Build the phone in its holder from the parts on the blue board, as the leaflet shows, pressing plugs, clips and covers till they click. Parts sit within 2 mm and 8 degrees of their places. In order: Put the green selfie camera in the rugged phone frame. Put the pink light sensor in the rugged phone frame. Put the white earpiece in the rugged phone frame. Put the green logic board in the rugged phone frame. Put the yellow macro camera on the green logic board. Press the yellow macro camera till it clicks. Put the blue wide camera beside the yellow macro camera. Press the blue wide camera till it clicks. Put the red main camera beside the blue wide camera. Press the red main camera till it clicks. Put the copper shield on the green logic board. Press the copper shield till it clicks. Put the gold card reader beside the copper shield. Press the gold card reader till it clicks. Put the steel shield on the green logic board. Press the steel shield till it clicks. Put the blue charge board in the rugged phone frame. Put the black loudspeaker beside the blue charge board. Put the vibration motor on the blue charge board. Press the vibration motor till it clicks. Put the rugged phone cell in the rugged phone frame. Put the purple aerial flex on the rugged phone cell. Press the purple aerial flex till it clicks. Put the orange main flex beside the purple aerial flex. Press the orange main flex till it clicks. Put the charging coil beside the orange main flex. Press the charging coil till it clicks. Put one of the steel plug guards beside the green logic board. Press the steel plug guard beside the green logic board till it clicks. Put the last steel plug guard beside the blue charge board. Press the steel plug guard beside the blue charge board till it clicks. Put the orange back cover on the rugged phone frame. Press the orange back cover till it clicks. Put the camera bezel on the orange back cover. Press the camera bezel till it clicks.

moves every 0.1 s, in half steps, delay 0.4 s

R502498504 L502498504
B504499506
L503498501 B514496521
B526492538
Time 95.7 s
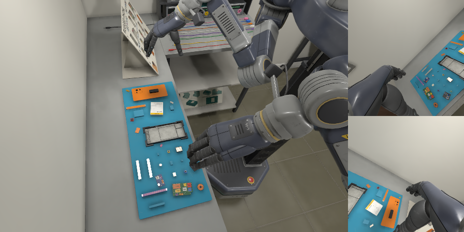C554 R497606395500600500400500494096t515488623i521606624m504606625r487607622l472604602e574604372 L531601298500600500600500506096t515512623i521394624m504394625r487393622l472396602e607596261

R494504501 B534490550
B535490551
B529491542
L507498501 B517494526
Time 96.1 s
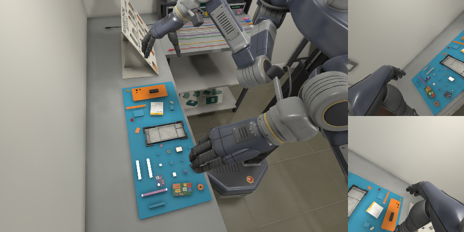C554 R492606388500600500401500488096t515488623i521606624m504606625r487607622l472604602e569604371 L532601294500600500599500512096t515512623i521394624m504394625r487393622l472396602e608596262

hold
hold
hold
hold
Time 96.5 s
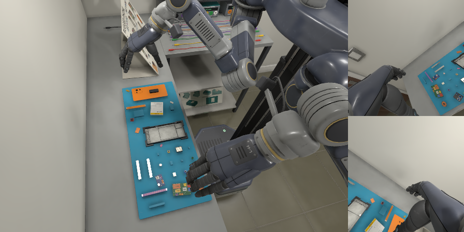C554 R478607375501600501403501476096t515488623i521606624m504606625r487607622l472604602e561604367 L529601286501600500597499524096t515512623i521394624m504394625r487393622l472396602e611596263

hold
hold
hold
hold
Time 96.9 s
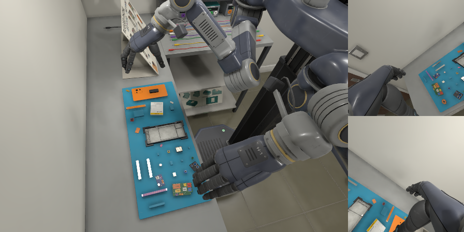C554 R481606374500600500403500475096t515488623i521606624m504606625r487607622l472604602e560604367 L532601286500600500597500524096t515512623i521394624m504394625r487393622l472396602e613596263

hold
hold
R499496503 L499496503
R499484503e498484501 L499482503e498484501
